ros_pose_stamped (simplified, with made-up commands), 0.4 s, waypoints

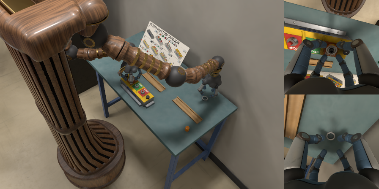R 724 -563 86, 0 -1 -100, 94 -33 0, 64, tips 0 -44 179, 39 0 179, 0 40 179, -39 0 179. L 408 -107 88, 0 0 -100, -79 62 0, 53, tips 0 36 179, 36 0 178, 0 -36 178, -36 0 179. Base. Camera -389 -1063 1458, 43 45 -78, 73 -68 1
right_pose: {position: {x: 0.7240, y: -0.5632, z: 0.0864}, orientation: {x: 0.817, y: 0.577, z: -0.003, w: 0.004}}
right_gripper: {position: 0.0639}
right_thumb: {thumb_x: 0.0000, thumb_y: -0.0437, thumb_z: 0.1790}
right_index: {index_x: 0.0395, index_y: -0.0005, index_z: 0.1790}
right_middle: {middle_x: 0.0004, middle_y: 0.0398, middle_z: 0.1791}
right_ring: {ring_x: -0.0391, ring_y: 0.0002, ring_z: 0.1789}
left_pose: {position: {x: 0.4076, y: -0.1066, z: 0.0884}, orientation: {x: -0.437, y: 0.899, z: 0.000, w: 0.001}}
left_gripper: {position: 0.0527}
left_thumb: {thumb_x: 0.0000, thumb_y: 0.0362, thumb_z: 0.1787}
left_index: {index_x: 0.0356, index_y: 0.0004, index_z: 0.1785}
left_middle: {middle_x: -0.0001, middle_y: -0.0360, middle_z: 0.1784}
left_ring: {ring_x: -0.0357, ring_y: -0.0002, ring_z: 0.1785}
base: {forward: 0.0000, left: 0.0000, turn_left: 0.000}

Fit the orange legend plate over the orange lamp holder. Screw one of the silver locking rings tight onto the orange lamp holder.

right_pose: {position: {x: 0.7239, y: -0.5632, z: 0.0864}, orientation: {x: 0.817, y: 0.577, z: -0.003, w: 0.004}}
right_gripper: {position: 0.0557}
right_thumb: {thumb_x: 0.0000, thumb_y: -0.0388, thumb_z: 0.1777}
right_index: {index_x: 0.0330, index_y: -0.0005, index_z: 0.1769}
right_middle: {middle_x: 0.0004, middle_y: 0.0333, middle_z: 0.1770}
right_ring: {ring_x: -0.0335, ring_y: 0.0002, ring_z: 0.1768}
left_pose: {position: {x: 0.4077, y: -0.1071, z: 0.0882}, orientation: {x: -0.744, y: 0.669, z: 0.002, w: 0.001}}
left_gripper: {position: 0.0528}
left_thumb: {thumb_x: 0.0000, thumb_y: 0.0363, thumb_z: 0.1787}
left_index: {index_x: 0.0358, index_y: 0.0004, index_z: 0.1784}
left_middle: {middle_x: -0.0001, middle_y: -0.0361, middle_z: 0.1784}
left_ring: {ring_x: -0.0355, ring_y: -0.0002, ring_z: 0.1785}
